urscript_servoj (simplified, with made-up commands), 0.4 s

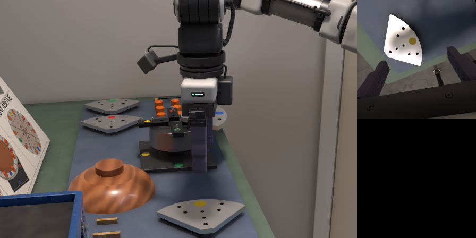R joints 32 104 -81 118 -73 91 92, 602 202 115, -1 0 -100, -8 -100 0, 95. Torso joints 570. Camera 589 959 446, 6 -94 -35, -100 -6 -3
servoj([0.5606, 1.8106, -1.4143, 2.0641, -1.2801, 1.5927, 1.6094])
rq_move(34)
set_torso([0.570])

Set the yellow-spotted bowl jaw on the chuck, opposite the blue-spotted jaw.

servoj([0.4483, 1.7521, -1.5051, 2.0290, -1.3734, 1.5472, 1.4384])
